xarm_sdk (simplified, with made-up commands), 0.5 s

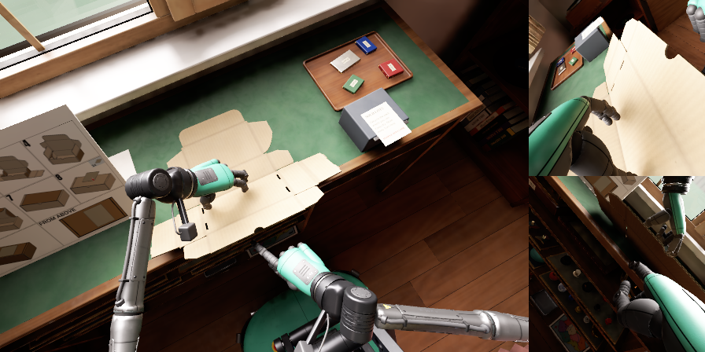R 278 7 791, 10 4 -99, 94 34 10, 0, tips 32 83 87, 27 143 97, 5 40 64, -10 37 59, -21 38 54. L 493 59 825, 0 0 -100, -8 100 0, 78, tips 15 0 125, 24 -93 126, 6 -94 125, -10 -40 66, -21 -39 60. Base. Camera 256 43 1476, 34 -12 -93, -45 -89 -5
right.set_servo_cartesian([277.9, 6.9, 791.4, 174.1, -0.1, 109.8])
right.set_gripper_position(0)
right.move_thumb(31.5, 83.5, 87.3)
right.move_index(26.7, 143.1, 97.0)
right.move_middle(5.3, 40.4, 64.3)
right.move_ring(-9.5, 37.2, 59.3)
right.move_little(-21.1, 37.7, 54.1)
left.set_servo_cartesian([493.3, 59.5, 824.6, -180.0, -0.2, -175.6])
left.set_gripper_position(694)
left.move_thumb(15.2, 0.1, 124.7)
left.move_index(23.6, -92.8, 125.6)
left.move_middle(6.2, -93.8, 125.5)
left.move_ring(-9.7, -40.4, 66.3)
left.move_little(-21.4, -39.5, 59.5)
base.move(0.0, 0.0, 0.0)

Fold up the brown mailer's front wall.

right.set_servo_cartesian([264.6, 7.0, 733.3, 171.5, 0.2, 109.7])
right.move_index(26.8, 143.1, 97.0)
right.move_middle(5.3, 39.7, 64.0)
right.move_ring(-9.6, 37.3, 59.0)
right.move_little(-20.8, 37.6, 54.2)
left.set_servo_cartesian([478.6, 59.9, 792.4, -180.0, -0.4, -175.7])
left.set_gripper_position(698)
left.move_index(23.6, -93.0, 125.5)
left.move_middle(6.4, -94.1, 125.4)
left.move_ring(-9.7, -40.7, 65.6)
left.move_little(-21.2, -39.5, 59.5)
base.move(0.2, -0.1, 0.0)
